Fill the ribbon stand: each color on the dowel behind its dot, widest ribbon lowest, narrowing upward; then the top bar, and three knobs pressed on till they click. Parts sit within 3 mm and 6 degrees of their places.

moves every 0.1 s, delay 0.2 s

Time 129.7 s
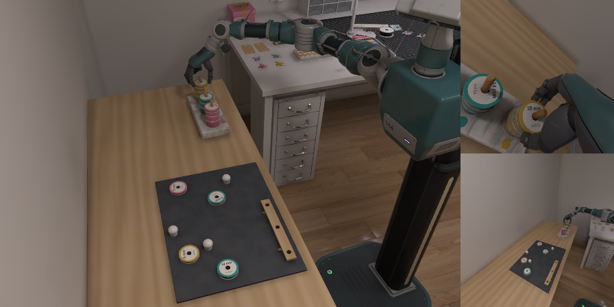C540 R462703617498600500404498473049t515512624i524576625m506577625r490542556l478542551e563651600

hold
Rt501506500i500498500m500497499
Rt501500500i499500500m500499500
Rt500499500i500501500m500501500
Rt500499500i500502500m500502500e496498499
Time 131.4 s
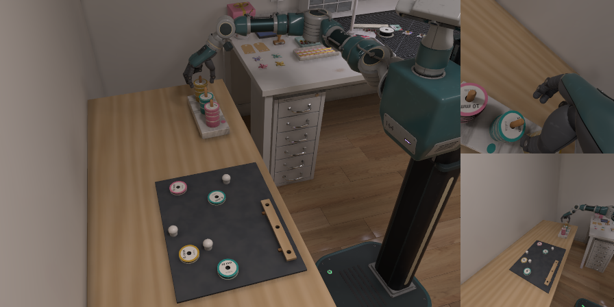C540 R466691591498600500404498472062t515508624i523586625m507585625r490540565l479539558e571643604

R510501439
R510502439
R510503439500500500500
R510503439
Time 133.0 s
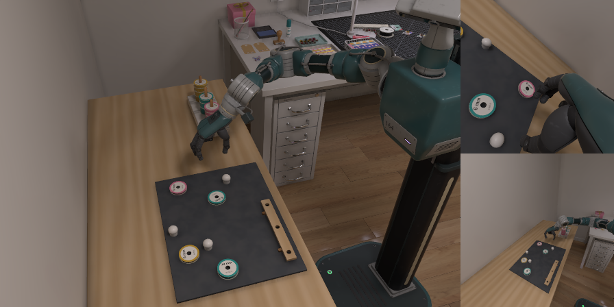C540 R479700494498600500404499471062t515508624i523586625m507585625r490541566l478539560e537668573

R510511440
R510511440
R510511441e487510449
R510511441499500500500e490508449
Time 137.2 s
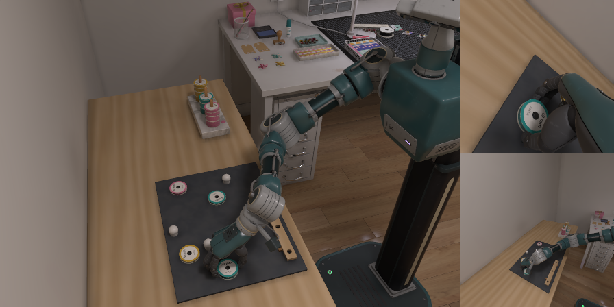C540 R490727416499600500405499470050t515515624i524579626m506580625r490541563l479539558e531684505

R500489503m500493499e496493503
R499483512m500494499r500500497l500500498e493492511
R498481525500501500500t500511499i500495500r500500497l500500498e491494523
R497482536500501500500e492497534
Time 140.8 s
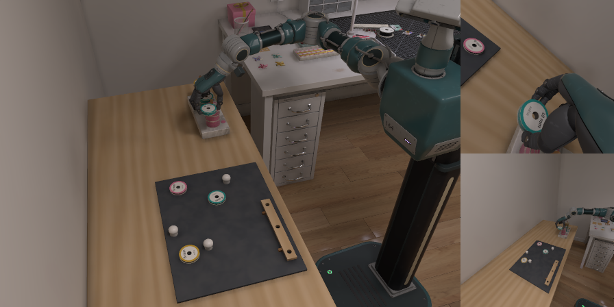C540 R473691557498600500404498472050t515514624i524578626m506579625r490542556l478542551e569644604

R496494544500501500500
R496495543
R496495544
R496497543
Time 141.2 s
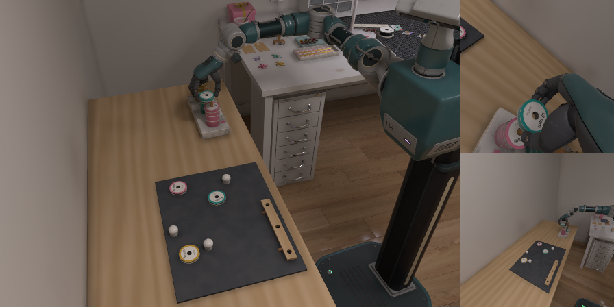C540 R471688575498600500404498473050t515514624i524578626m506579625r490542556l478542551e573640605

R497499543
R498503536
R499507524
R499507511
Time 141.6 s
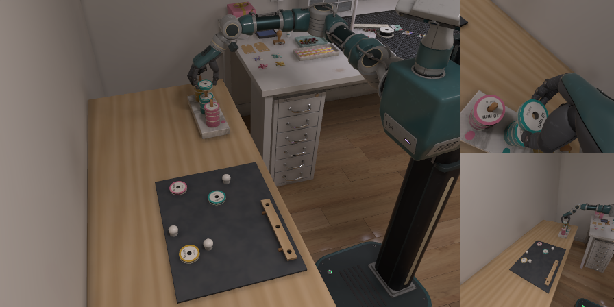C540 R469689593498600500404498473050t515514624i524578626m506579625r490542556l478542551e574639606

R500504503
hold
R502499499
hold
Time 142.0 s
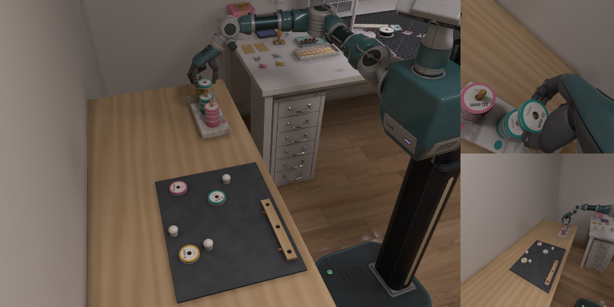C540 R468690595498600500404498473050t515514624i524578626m506579625r490542556l478542551e574640605

hold
hold
hold
R502499498
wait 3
R501502500
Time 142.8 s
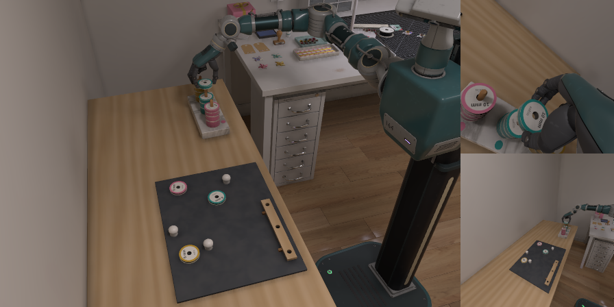C540 R469690595498600500404498473050t515514624i524578626m506579625r490542556l478542551e574639606

R502504501
R502508501t501511499i499495499m500495500r500501500
R502511500
R501519499
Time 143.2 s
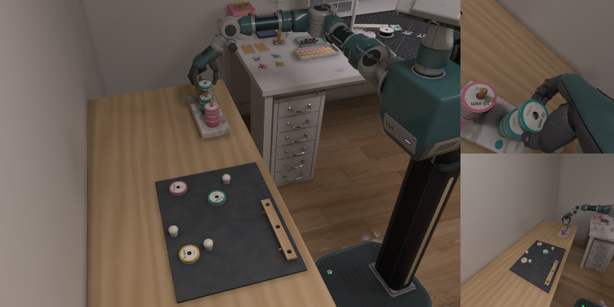C540 R469692596498600500404498473050t515514624i524578625m506579625r490543556l478542551e574639606

R501525499
R501523499
R502515499
R502506499
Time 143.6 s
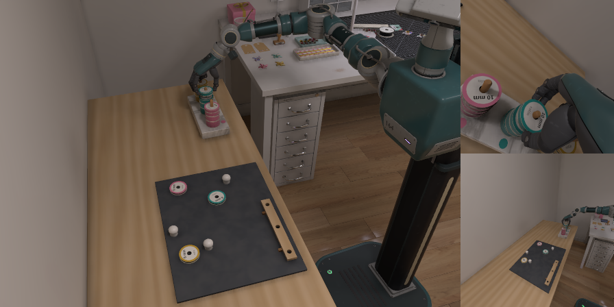C540 R468701596498600500404498473050t515514624i524579625m507579626r490543556l478542551e573641605

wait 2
Rt501506500i500497500m500498500
Rt500499500i500499500m500499500
Ri500501500m500501500
Rt500499500i500502500m500502500
Rt500498500i500503500m500503500
R501498499t500497500i500503500m500503500
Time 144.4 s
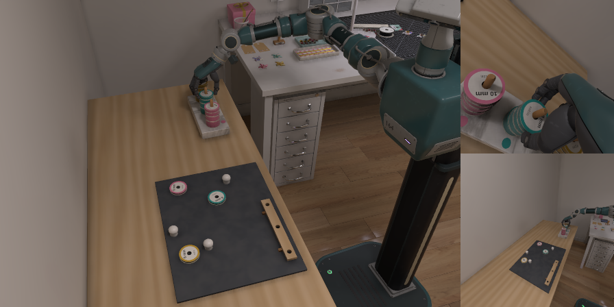C540 R469703596498600500404498473054t515512625i524581625m507581626r490543556l478542551e573641605

R501490498t500496500i500505500m500505500r500498503l501498502
R500481496r500497504l500499503
R498473486m500502499r500498507l501498506
R496471473l500499504
R493475458r500499503
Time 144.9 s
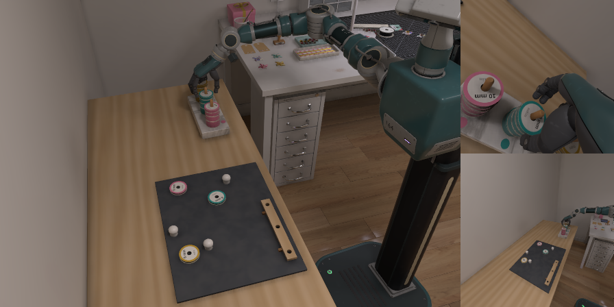C540 R468697594498600500404498473062t515508625i524585625m507586626r490540560l478540554e573640605

R492484449r500500502l500500502
R491492444500499500500r500500502
R491498444r500500502
R490502444r500500502l501500501e476516488
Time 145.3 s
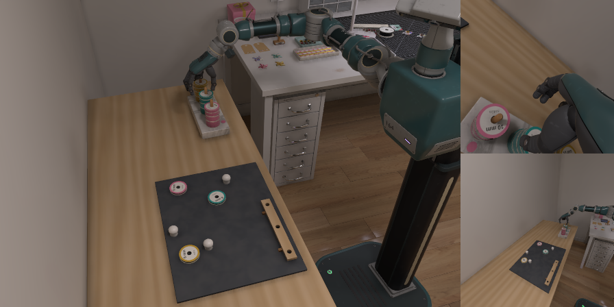C540 R465690578498600500404498473062t515508625i524586625m507585625r490540564l478540557e568645603

R491505444e475515485
R491506443
R492510444l500499501
R491512444500499501500
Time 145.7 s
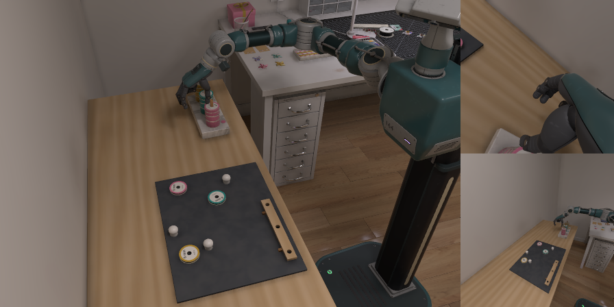C540 R461692556498600500404498472062t515508625i524586625m507585625r490540566l479540559e558652597

R491514445
R492515445
R492516446
R492518447
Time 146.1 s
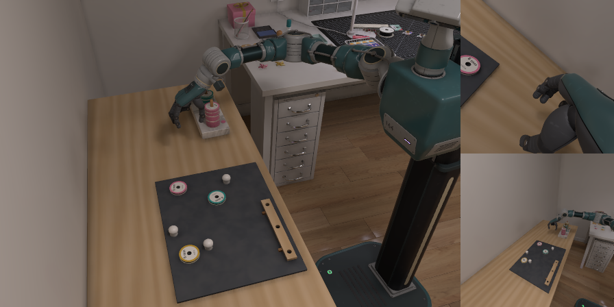C540 R457697534498600500404498471062t515508625i524586625m507585625r490540566l479539560e546660587

R492520448
R492523448
R492525450499499501500
R493529453
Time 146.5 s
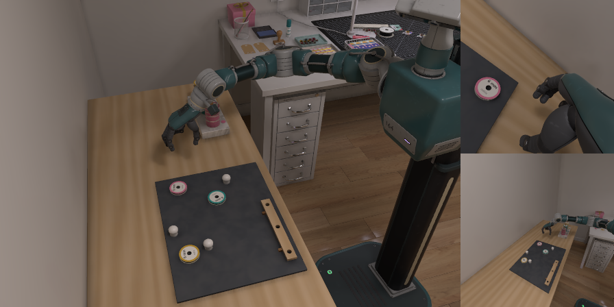C540 R452706510498600500404498471062t515508625i524586625m507585625r490540566l479539560e537667573

R494531459e487514468
R497529472500500500500
R499522486
R501514496
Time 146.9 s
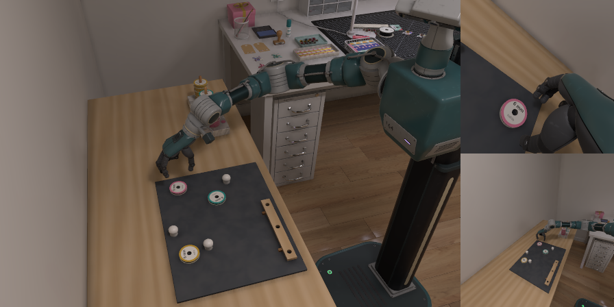C540 R449717495498600499405498470062t515508625i524586625m507586625r490540566l479539560e532673561

hold
hold
hold
hold
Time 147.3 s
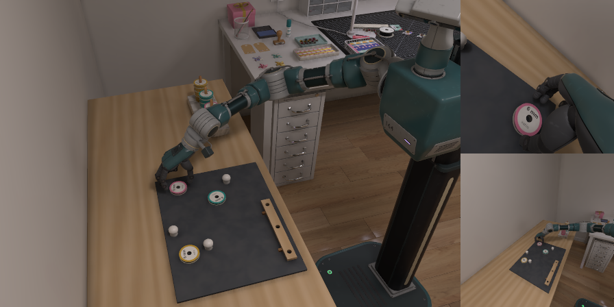C540 R449722493498600499405498470062t515508625i524586625m507585625r490540566l479539560e532675560

hold
R501498500
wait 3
R501506500
R501512500t500505500i500497500m500498500r500500499l500500499
R502514500t500501500i500499500m500499500r499500500l500501500
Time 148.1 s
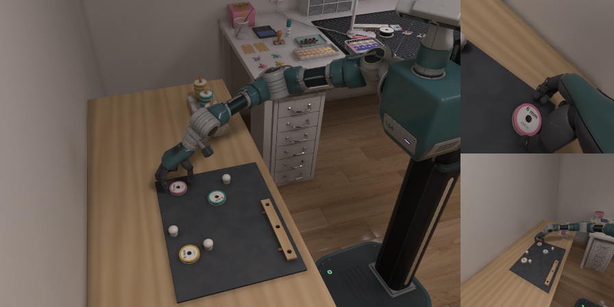C540 R449722493498600499405498470062t515508625i524586625m507586625r490540566l479539560e532675560

R502509500t500504500i500498500m500498500r500500499
R502504500t500499500i500501500m499500500r500500501
R501501499m499500500
Rm500501500
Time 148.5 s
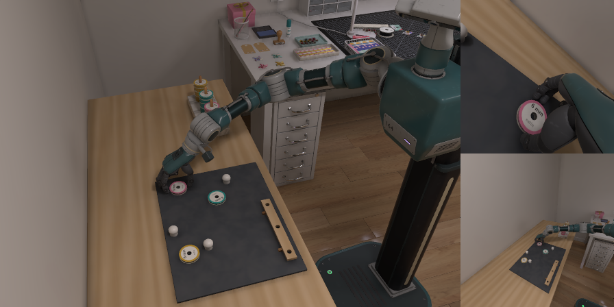C540 R449726493498600499405498470058t515511625i524584625m506584625r490540566l478540559e533676559

Rt500498500m501500500
Rt500499500
Ri500499500
hold
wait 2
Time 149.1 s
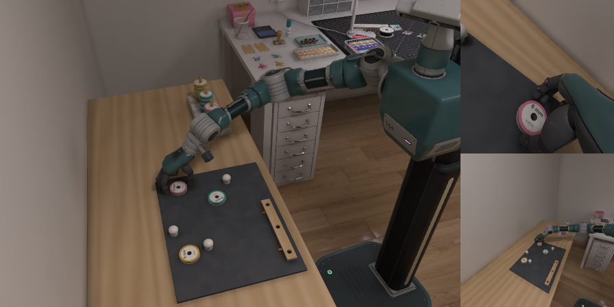C540 R449726493498600499405498470060t515509624i524584625m507584625r490540567l478540560e532676559

Rt500505500i500495500m500495500
hold
Ri500495500m500495500
Rt500505500i500495500m500495500
Rt500505500i500495500m500495500
Rt499500500i500499500m499500500
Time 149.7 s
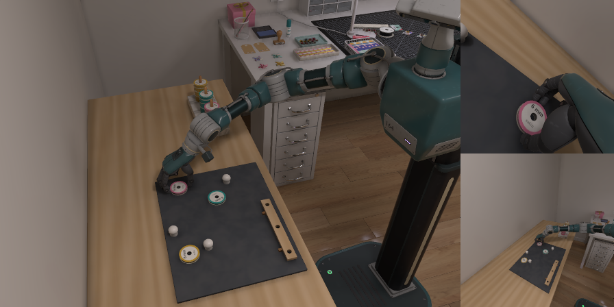C540 R449726493498600499405498470053t515511624i524579625m507579625r490540567l478540560e532676559

Rt500505500i500499500m500499500r500500499
Rt500507500i500498500m500498500r500500497l501500497
R502497501t501508499m500497499
R502489503i499497499m500497499r500500497
R504480508t500508499i499496499m500496499r500500497l500500498
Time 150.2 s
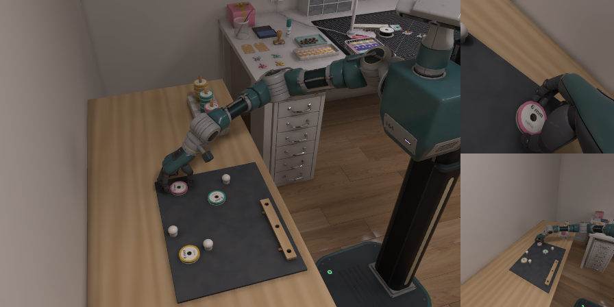C540 R449726493498600499405498470050t515512624i524577626m506578625r490540564l479540557e532676559

R507474517t500507500r500500497l500500498
R509475524r500500497l500500498
R510476528l500501498
R510479529
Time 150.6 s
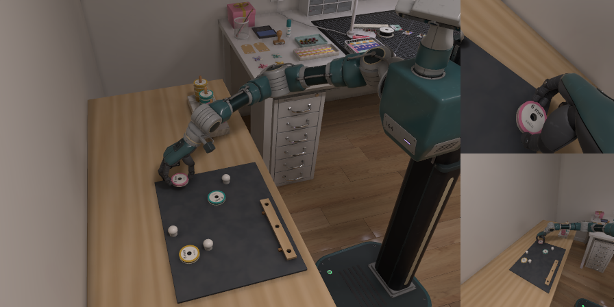C540 R451718499498600499405497470050t515512624i524577625m506577625r490540561l479540555e534673566

R511480530500501500500r500501499l500501498
R511481530
R511482530
R511483531r500501499
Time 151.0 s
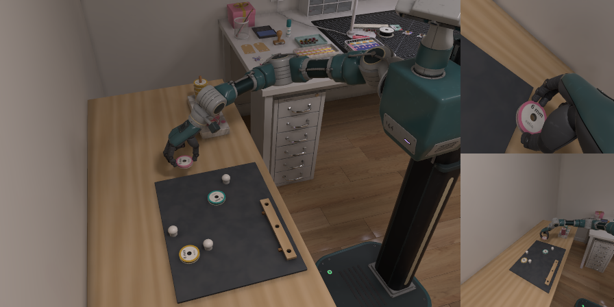C540 R455710511497600499404497471050t515512624i524577625m507577625r490541559l478541553e539668576

R511483531
R511484531
R511484531
R511485532
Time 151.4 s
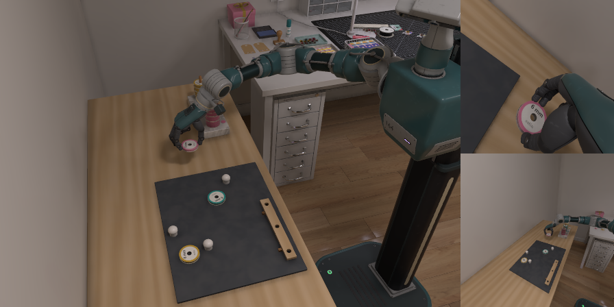C540 R459703524497600499404497471050t515512624i524577625m507577625r490541558l478541553e546663585

R512485532
R512485532
R511486532
R511486532
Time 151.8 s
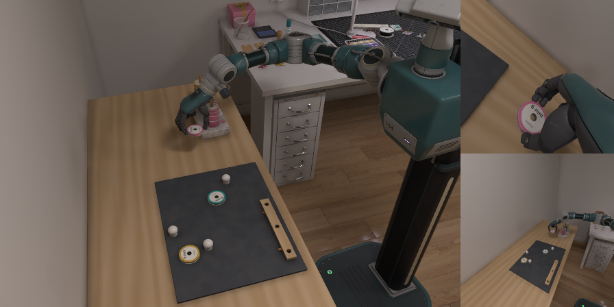C540 R463697537497600499404497471050t515512624i524577625m507577625r490541558l478541552e554657594

R511487532501501500500
R512488533
R512489533
R512489533
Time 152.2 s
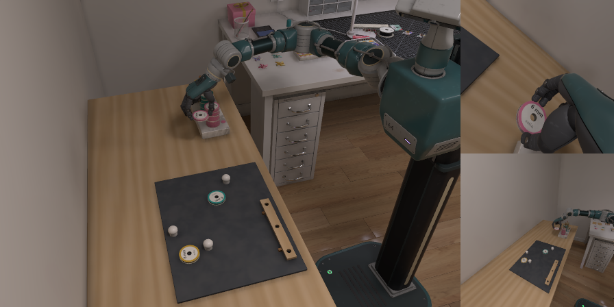C540 R468692552497600500404497472050t515512625i524577625m507577625r490541558l478541552e562650600

R512490533
R512493534
R512496534
R511500530
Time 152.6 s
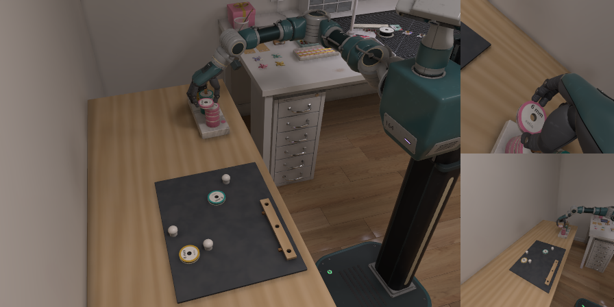C540 R472689564497600500404497472050t515512625i524577625m507577625r490541558l478541552e571642604

R509506522
R506508513
hold
hold
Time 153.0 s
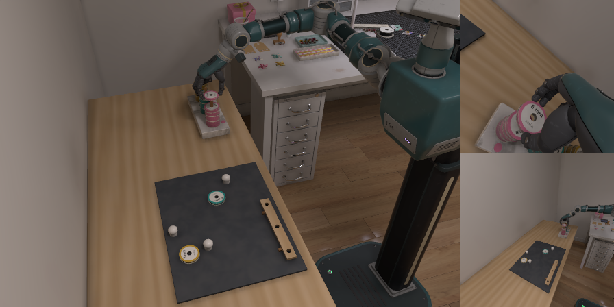C540 R475691574497600500404497472050t515512625i524577625m507577625r490541558l478541552e577637606

R501499499
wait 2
R500501498
R500503497
R500506497
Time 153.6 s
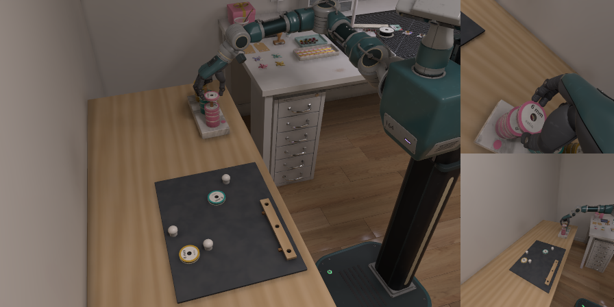C540 R475691574497600500404497472050t515512625i524577625m507577625r490541558l478541552e577637606

R501508499
R501513499
R502517500
R502516499499500500500
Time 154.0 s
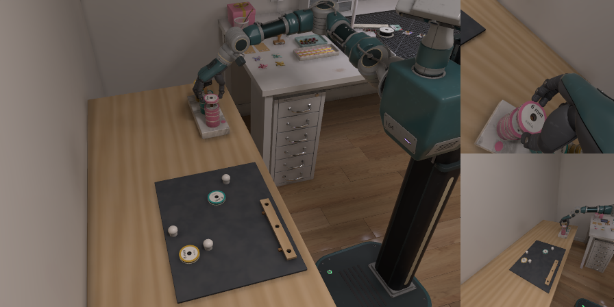C540 R474696573497600500404497472050t515512625i524577625m507577625r490541558l478541552e576637606

R502511499
R501505499
R501501499
hold
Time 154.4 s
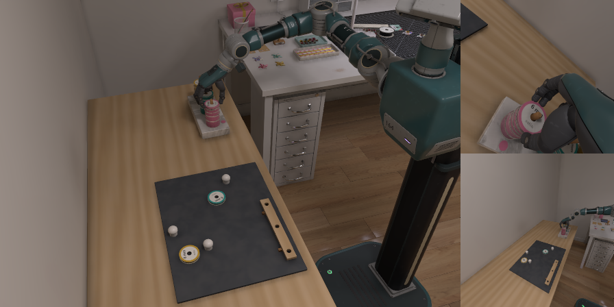C540 R474700574497600499404497472050t515512624i524577625m507577625r490541558l478541552e575638606

hold
Rt500504500i500498500m500498500
Rt500501500i500499500m500499500
Rt500499500i500501500m500501500
Rt500498500i500502500m500502500
Rt500498500i500503500m500503500
R501498499t500497500i500503500m500503500
R501493497t500498500i500504500m500505500r500500502l500500502
R502487493t500499500i500504500l500500503
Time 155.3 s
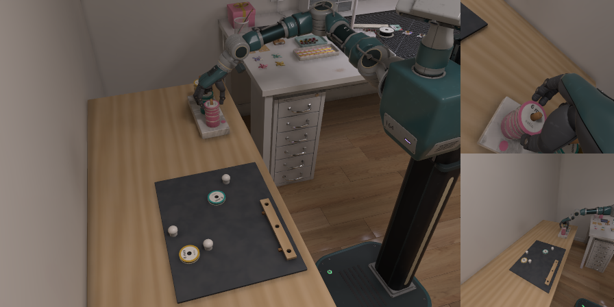C540 R474700574497600499404497472056t515509625i524580625m507581625r490541558l478541552e575638606

R503486478t500501500
R504490462r500500502l500500503
R504496447
R505502442r500500502
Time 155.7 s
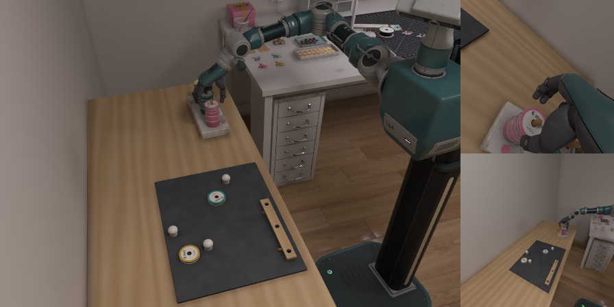C540 R475695566497600499404497472060t515509625i524584625m507584625r490541561l478541556e574639606

R505506440r500500502l500500501
R505508441
R505510441501499500500r500500502e471524484
R506512441l500499501
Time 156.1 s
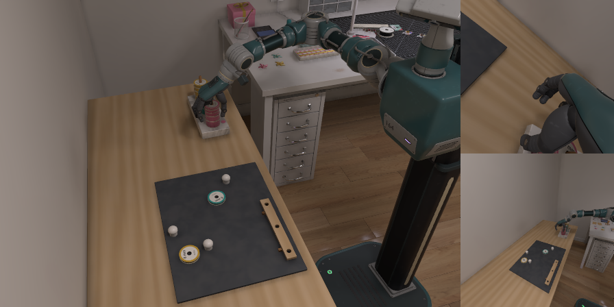C540 R476698540498600499404498472060t515509625i524584625m507584625r490541563l478541557e565648602

R506513441r500500502
R506515442r500499501
R505516442r500499501l501499501
R505516442
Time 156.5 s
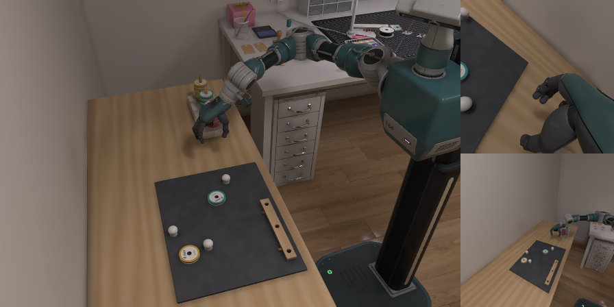C540 R478703519498600500404498471060t515509625i524584625m507584625r490541565l478540558e553658592

R506518443
R505520444500499501500
R505523446
R505526451e483522464
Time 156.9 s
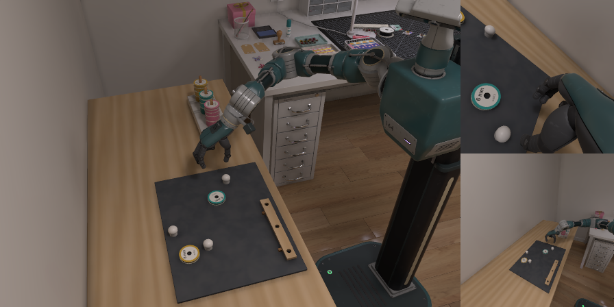C540 R480711497498600500404498471060t515509625i524584625m507584625r490540566l479539559e541670578

R504524465
R503520480
R502512492
R502505498
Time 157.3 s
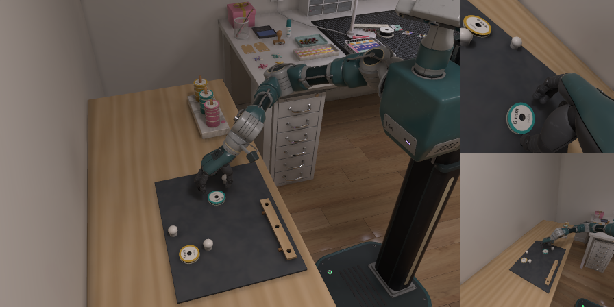C540 R481720482498600500405498470060t515509625i524584625m507584625r490540566l479539559e536677566

hold
hold
hold
R500505500
R500511500499500499500
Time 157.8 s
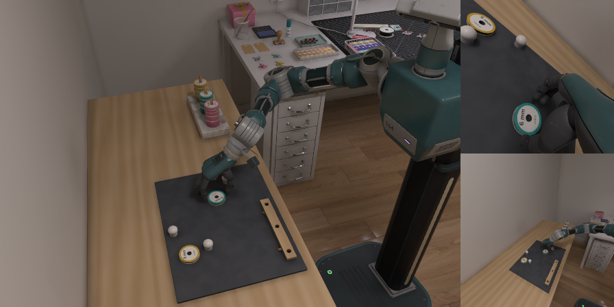C540 R481722481498600500405498470060t515509625i524584625m507584625r490540566l479539559e537678566

R501513499
R501510499
hold
hold
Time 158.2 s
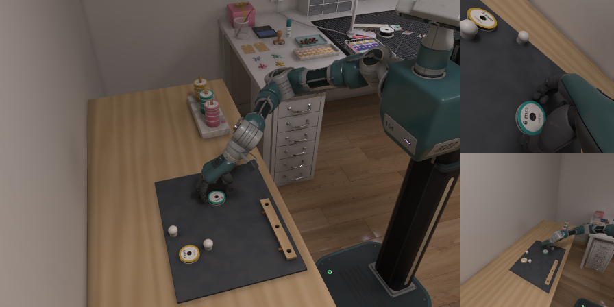C540 R480727481499600499405499470060t515509625i524584625m507584625r490540566l479539559e537680565

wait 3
Rt500505500i500495500m500495500
hold
Ri500495500m500495500
Rt500504500i500495500m500495500
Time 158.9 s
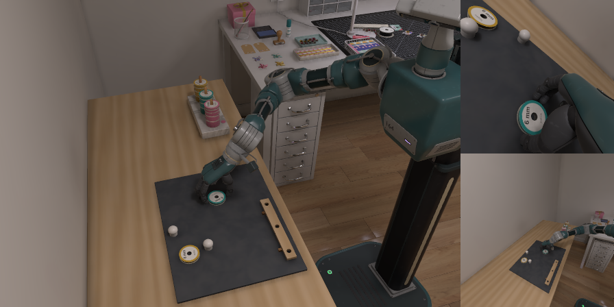C540 R480727481499600499405499470055t515511625i524580625m507581625r490540566l479539559e537680565

Rt500504500i500495500m500495500
Rt500499500i500499500m500499500
Rt500505500m500499500
Rt501508499i500499500m500498499r500500497l500500498
R501495501l501500497
R501486503i499496500m500496499
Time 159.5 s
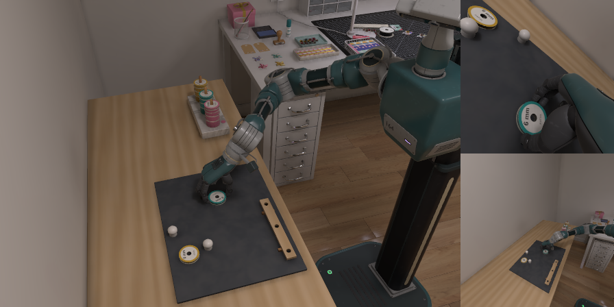C540 R480727481499600499405499470051t515512624i524578625m507578625r490540564l479539558e537680565

R500478509500500501500r500500497l501501498
R499474517t500506500l500500498
R498476525r500500497l500500498
R498478529
